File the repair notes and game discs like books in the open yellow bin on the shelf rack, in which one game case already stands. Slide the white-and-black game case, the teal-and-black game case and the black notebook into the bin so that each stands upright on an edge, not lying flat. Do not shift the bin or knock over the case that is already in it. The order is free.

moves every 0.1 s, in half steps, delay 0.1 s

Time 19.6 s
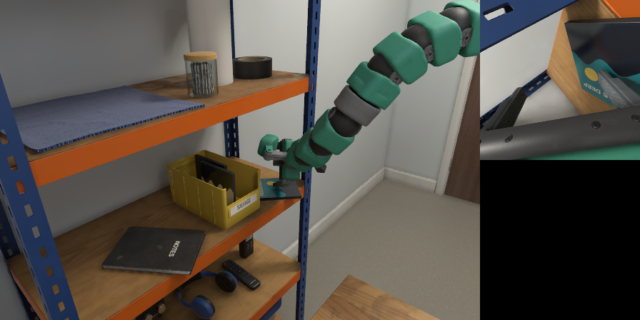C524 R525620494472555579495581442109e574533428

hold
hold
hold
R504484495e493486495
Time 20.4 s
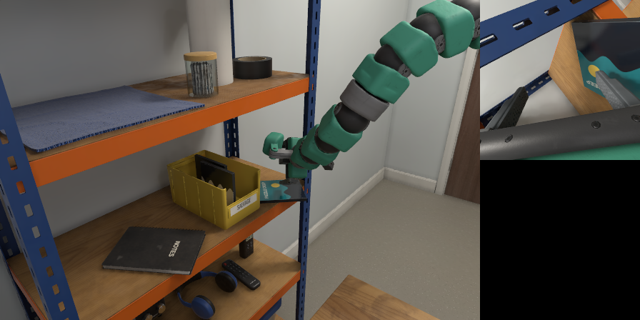C524 R529616489474551582496584446089e575530420

R541506428530504495487
R544510421533506494500
R545512423533506494490
R536520439528506494500
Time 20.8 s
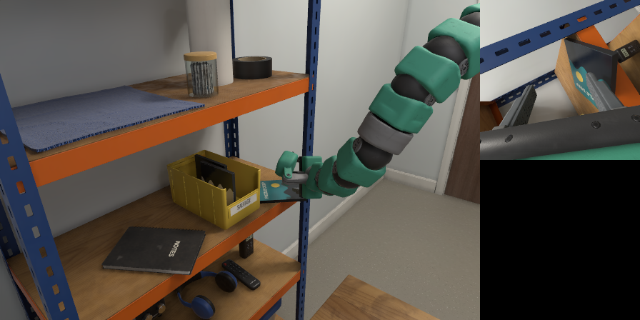C524 R539619473478533592499594466066e578542400

R521530459524506495490
R510550476523506492500e475586492
R502560486522506494492e470598500
R498554499519504495500
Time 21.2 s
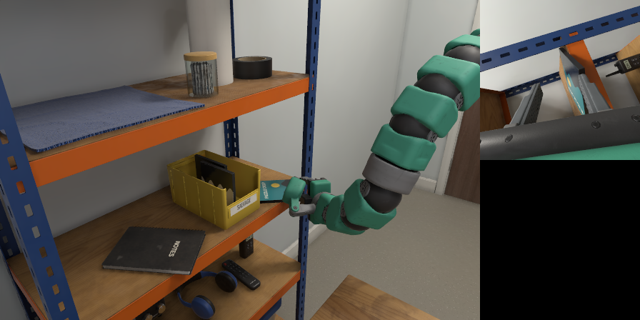C524 R541629467483518597502598482048e574560397

R500538515514502497491
R496520531513500501500
R492508544513500501494
R493504549511500500500
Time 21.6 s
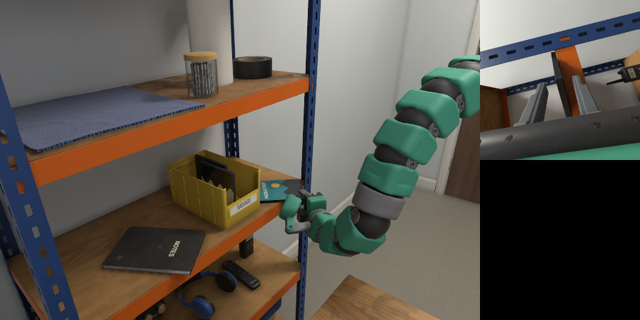C524 R540634473485508599502600493033e572572405

R493504538506498500500
R496500524504498502500
hold
hold
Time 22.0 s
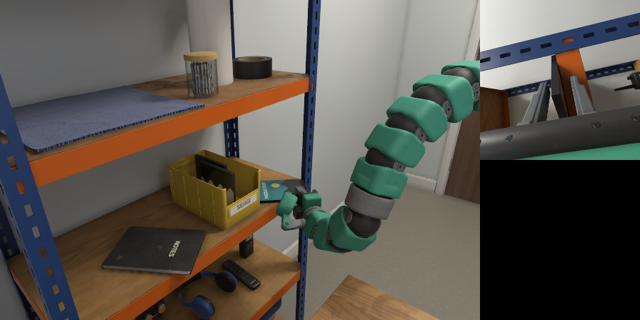C524 R539635479484504599502600496033e571576410

hold
R501498498500500500467
hold
R500496500
R500496500
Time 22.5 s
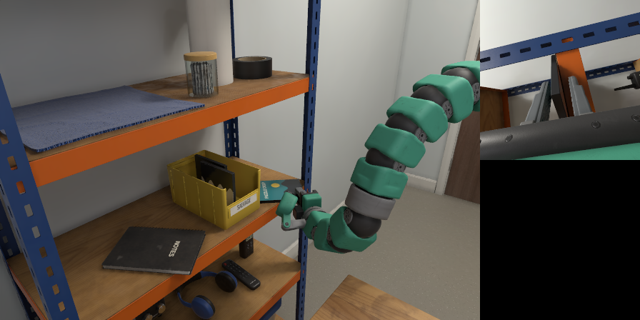C524 R539634479484503599502600497011e571575410

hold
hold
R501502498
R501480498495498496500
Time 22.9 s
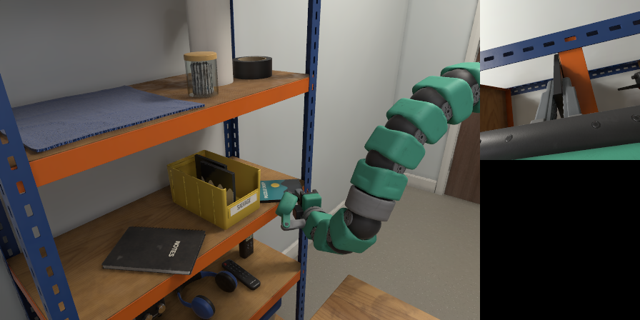C524 R539634479484502599501600498010e571576410

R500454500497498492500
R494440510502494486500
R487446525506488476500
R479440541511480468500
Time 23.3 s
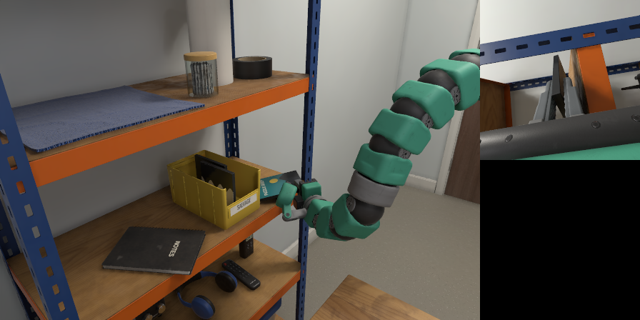C524 R537624482478504598513599499015e572564409

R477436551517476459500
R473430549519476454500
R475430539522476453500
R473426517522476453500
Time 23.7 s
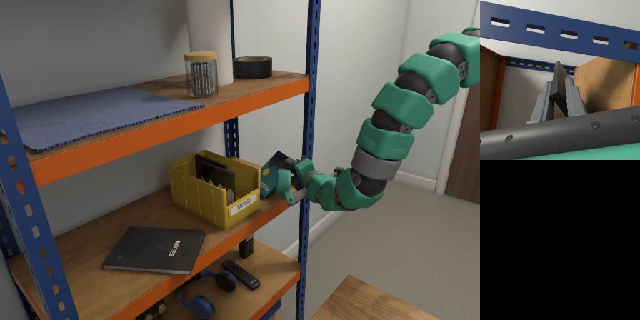C524 R531610492460501592544588518018e574553415

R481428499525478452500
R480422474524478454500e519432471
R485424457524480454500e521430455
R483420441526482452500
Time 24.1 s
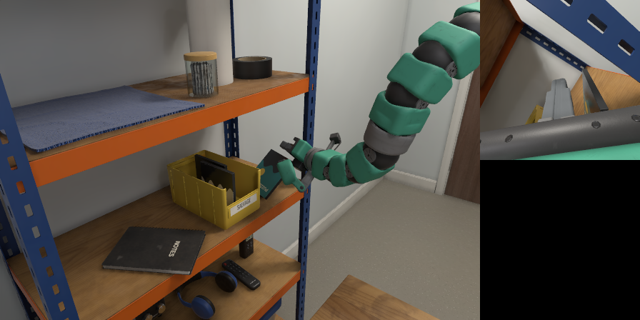C524 R527594488445502584566562542000e580538409

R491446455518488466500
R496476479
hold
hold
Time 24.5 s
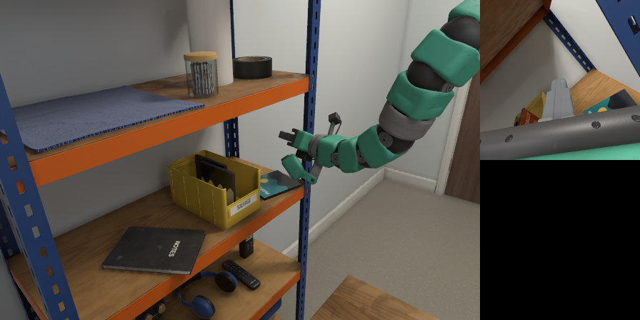C524 R525587482441504581572548550000e583532404

hold
R499504502487500510516
R498510506474502522539
R499512508466504529500
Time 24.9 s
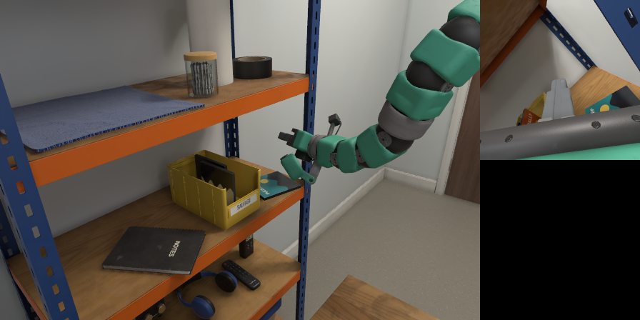C524 R525589482441507581568558545007e583532404

R500512506462504534540
R500510506459504535527
R497512507459504535537
R493524517459504535500
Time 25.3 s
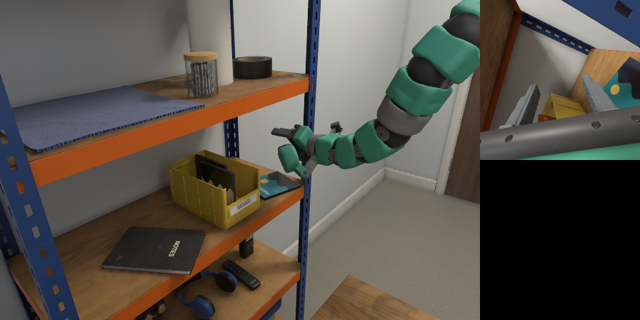C524 R525592484441515579550584521084e584530406

R487542525460504533516e490518544
R479558539460504533500e486530566
R474566546460502533511e488540580
R480562544466502529500e494540576
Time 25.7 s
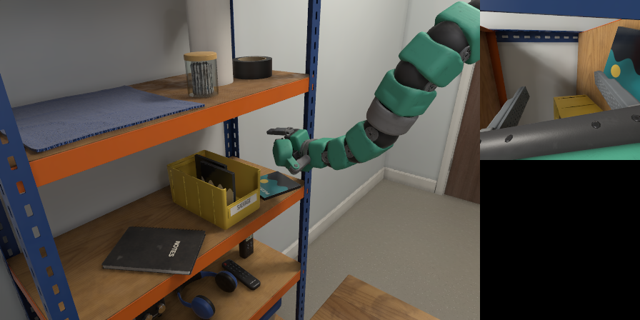C524 R520604492439523576527596492110e581536419

R484548532473500523500e497534564
R491524516484498513500
R500506506494498504500
hold
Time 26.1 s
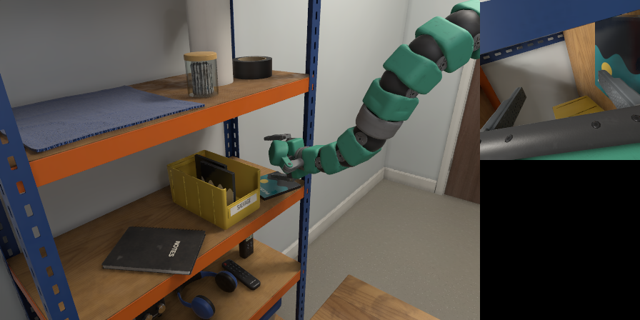C524 R518611496437526573516596479110e581540427

hold
hold
hold
R501516498
R499532497502498501500
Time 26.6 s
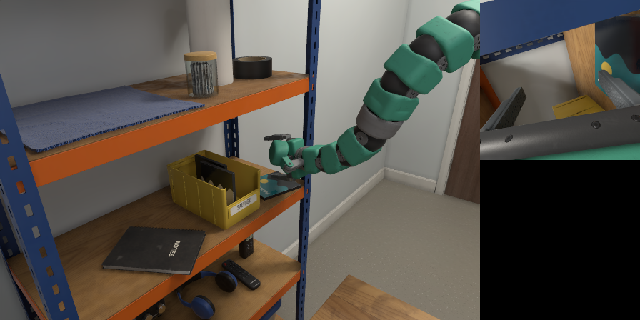C524 R518611497437526573516596479110e581541428

R500534500
R501526498
R499512497
hold
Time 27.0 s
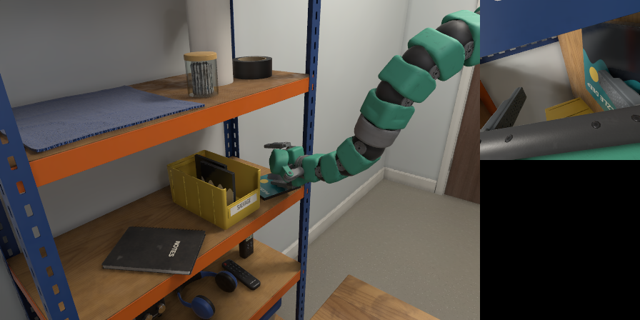C524 R518618497436525573515597480109e580547431

hold
R511506474497500501500
R525504450
R532504440496500500500e509500428
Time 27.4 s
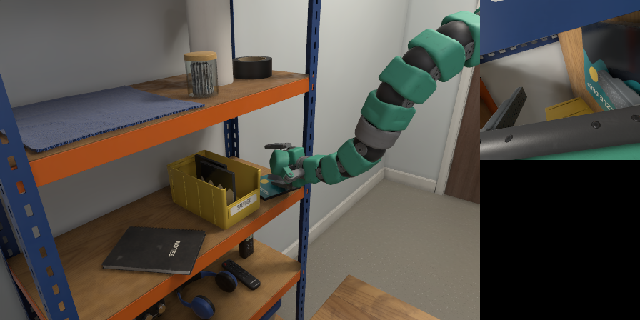C524 R520618493436524573515597480109e582547424

R531506448e498496436
R519504465
hold
hold
